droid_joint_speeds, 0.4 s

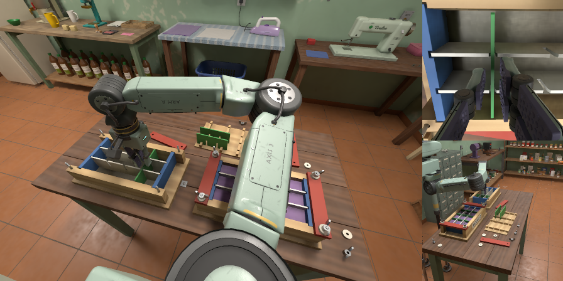R joints 11 102 -80 120 -75 92 -70, 485 321 99, 0 1 -100, -1 100 1, 16. Torso joints 618. Base. Camera 232 21 547, 65 18 -74, 27 -96 0

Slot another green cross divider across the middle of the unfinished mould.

[0.08, 0.07, 0.10, -0.04, 0.11, 0.06, 0.09, 0.87, 0.000, 0.000, 0.000, 0.000]
